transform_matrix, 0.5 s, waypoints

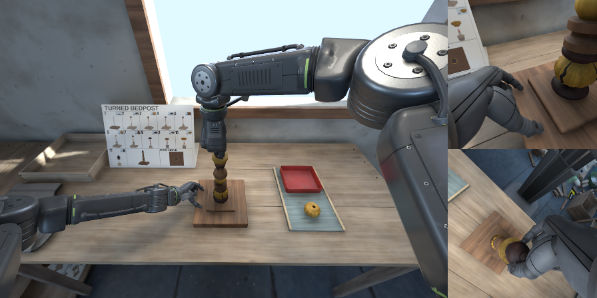R 516 13 1091, 49 1 -87, -87 -1 -49, 21, tips 12 16 104, 12 60 105, 6 38 52, -9 36 47, -18 35 42. L 522 93 825, -2 -58 -82, -100 4 0, 43, tips 15 -1 105, 14 -77 106, 5 -36 61, -8 -34 55, -18 -33 49. Base. Head 0 42. Camera 137 1 1433, 74 0 -67, 0 -100 0
right matrix: 0.015 -0.874 0.486 0.516 -1.000 -0.013 0.007 0.013 0.000 -0.487 -0.874 1.091; gripper: 0.021; thumb: 0.012 0.016 0.104; index: 0.012 0.060 0.105; middle: 0.006 0.038 0.052; ring: -0.009 0.036 0.047; little: -0.018 0.035 0.042
left matrix: -0.032 -0.999 -0.016 0.522 -0.817 0.035 -0.576 0.093 0.576 -0.005 -0.818 0.825; gripper: 0.043; thumb: 0.015 -0.001 0.105; index: 0.014 -0.077 0.106; middle: 0.005 -0.036 0.061; ring: -0.008 -0.034 0.055; little: -0.018 -0.033 0.049
base: 0.000 0.000 0.000
head: 0.001 0.735

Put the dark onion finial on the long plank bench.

right matrix: 0.544 -0.733 0.408 0.516 -0.839 -0.480 0.257 0.011 0.007 -0.482 -0.876 1.094; gripper: 0.006; thumb: 0.013 0.033 0.100; index: 0.015 0.045 0.101
left matrix: -0.029 -0.999 -0.018 0.522 -0.819 0.035 -0.573 0.094 0.574 -0.002 -0.819 0.822; gripper: 0.044; thumb: 0.013 0.000 0.104; index: 0.013 -0.077 0.105
head: -0.002 0.735
